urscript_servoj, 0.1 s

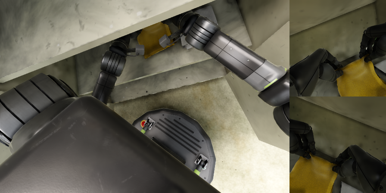R joints 80 -4 -83 77 17 -23 54, 537 302 530, 7 59 -81, 57 64 51, 3, tips 16 36 125, 23 54 127, 3 54 126, -13 47 122, -28 49 109. L joints -6 13 15 137 -16 -42 55, 464 374 530, 58 7 -81, -64 -58 -51, 3, tips 16 -34 125, 22 -52 126, 3 -52 127, -12 -46 120, -27 -49 109. Torso joints 20. Camera 267 42 1002, -6 30 -95, 53 -80 -29
servoj([1.3882, -0.0698, -1.4435, 1.3370, 0.2933, -0.4028, 0.9368]) # right
rq_move(246) # right
set_thumb([0.016, 0.036, 0.125]) # right
set_index([0.023, 0.054, 0.127]) # right
set_middle([0.003, 0.054, 0.126]) # right
set_ring([-0.013, 0.047, 0.122]) # right
set_little([-0.028, 0.049, 0.109]) # right
servoj([-0.1116, 0.2184, 0.2687, 2.3958, -0.2863, -0.7268, 0.9651]) # left
rq_move(248) # left
set_thumb([0.016, -0.034, 0.125]) # left
set_index([0.022, -0.052, 0.126]) # left
set_middle([0.003, -0.052, 0.127]) # left
set_ring([-0.012, -0.046, 0.120]) # left
set_little([-0.027, -0.049, 0.109]) # left
set_torso([0.020])

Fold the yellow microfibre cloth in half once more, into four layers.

servoj([1.3616, -0.0676, -1.3940, 1.3683, 0.0503, -0.3242, 1.0739]) # right
rq_move(255) # right
set_thumb([0.019, 0.069, 0.111]) # right
set_index([0.019, 0.033, 0.118]) # right
set_middle([0.004, 0.045, 0.122]) # right
set_ring([-0.012, 0.046, 0.121]) # right
servoj([-0.1119, 0.2199, 0.2846, 2.4288, -0.4169, -0.6467, 1.0187]) # left
rq_move(255) # left
set_thumb([0.018, -0.065, 0.112]) # left
set_index([0.019, -0.032, 0.117]) # left
set_middle([0.005, -0.040, 0.121]) # left
set_ring([-0.012, -0.045, 0.120]) # left
set_little([-0.028, -0.049, 0.109]) # left
